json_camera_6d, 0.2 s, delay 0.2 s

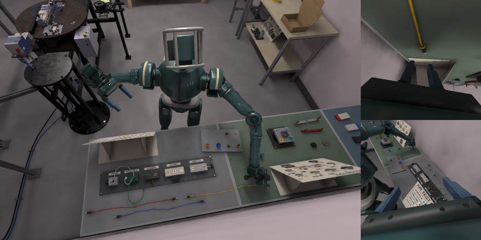R -284 -90 885, 68 66 31, -28 63 -72, 110. L 570 404 1139, 67 51 54, 25 -84 48, 34. Base. Camera 2099, 3 -48 -88
{"right": {"position": [-0.284, -0.090, 0.885], "rotation": [0.676, -0.407, -0.615, -0.279, 0.631, -0.724], "gripper": 0.110}, "left": {"position": [0.570, 0.404, 1.139], "rotation": [-0.700, 0.186, 0.690, 0.248, -0.842, 0.479], "gripper": 0.034}, "base": [0.000, 0.000, 0.000]}

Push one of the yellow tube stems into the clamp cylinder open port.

{"right": {"position": [-0.284, -0.090, 0.885], "rotation": [0.676, -0.407, -0.615, -0.279, 0.631, -0.724], "gripper": 0.110}, "left": {"position": [0.566, 0.425, 1.170], "rotation": [-0.700, 0.187, 0.689, 0.248, -0.841, 0.480], "gripper": 0.028}, "base": [0.000, 0.000, 0.000]}
